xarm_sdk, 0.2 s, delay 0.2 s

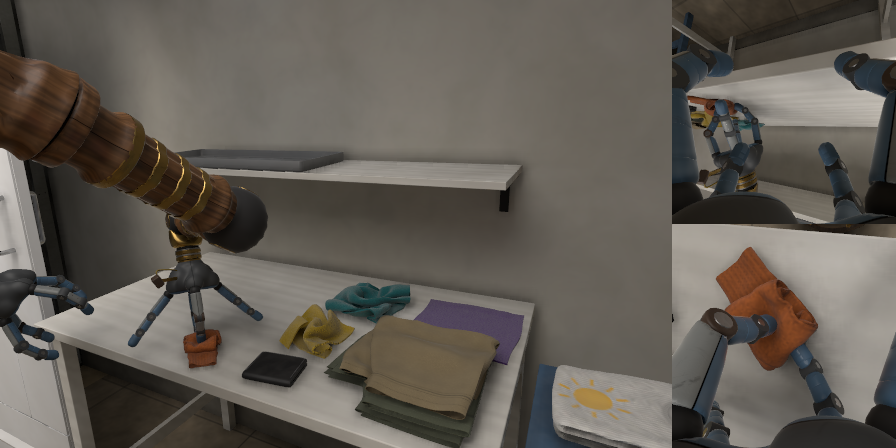R 606 3 25, -21 -27 -94, 59 73 -34, 28, tips 0 -24 179, 146 0 158, 0 24 179, -145 0 159. L 446 261 77, 61 -35 -71, -15 83 -54, 140, tips 0 80 179, 80 0 179, 0 -80 179, -80 0 179. Base. Camera -96 -758 545, 85 46 -25, 47 -88 -3
right.set_servo_cartesian([606.4, 3.5, 25.4, -160.0, 0.0, 141.0])
right.set_gripper_position(124)
right.move_thumb(0.0, -24.3, 179.3)
right.move_index(145.8, -0.1, 157.7)
right.move_middle(0.2, 23.7, 179.3)
right.move_ring(-144.6, 0.0, 158.9)
left.set_servo_cartesian([446.3, 261.4, 77.1, -142.6, 26.9, -150.5])
left.set_gripper_position(608)
left.move_thumb(0.0, 79.7, 179.0)
left.move_index(79.8, -0.3, 178.9)
left.move_middle(-0.4, -79.8, 179.3)
left.move_ring(-79.8, 0.0, 179.1)
base.move(0.0, 0.0, 0.0)

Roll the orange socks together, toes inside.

right.set_servo_cartesian([605.7, 3.1, 23.8, -156.5, 0.3, 141.0])
right.set_gripper_position(11)
right.move_thumb(0.0, -14.4, 178.8)
right.move_index(146.3, -0.1, 157.8)
right.move_middle(0.2, 14.2, 178.5)
right.move_ring(-146.2, 0.0, 157.6)
left.set_servo_cartesian([446.5, 261.3, 77.0, -142.6, 26.9, -150.5])
left.set_gripper_position(611)
left.move_thumb(0.0, 79.2, 178.9)
left.move_index(79.4, -0.3, 178.8)
left.move_middle(-0.4, -79.4, 179.2)
left.move_ring(-79.4, 0.0, 179.0)
